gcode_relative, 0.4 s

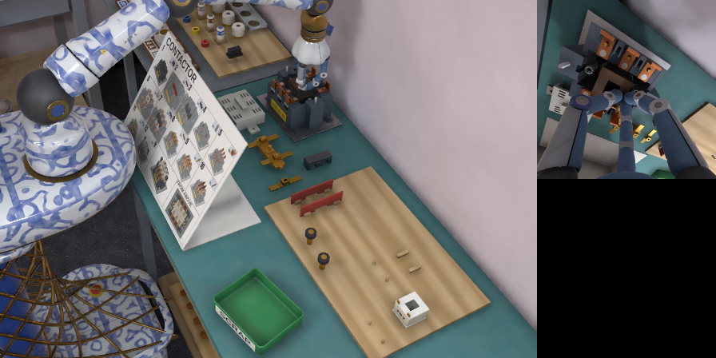R 685 -4 963, 0 2 -100, 3 -100 -2, 2, tips 0 -15 146, 5 3 146, -5 3 146. Base. Camera -54 -1100 2006, 35 59 -73, 88 -47 4

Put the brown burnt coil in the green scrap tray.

G91 G1 X-6.8 Y-17.8 Z47.5 A0.4 B-0.1 C-1.5 S20.9
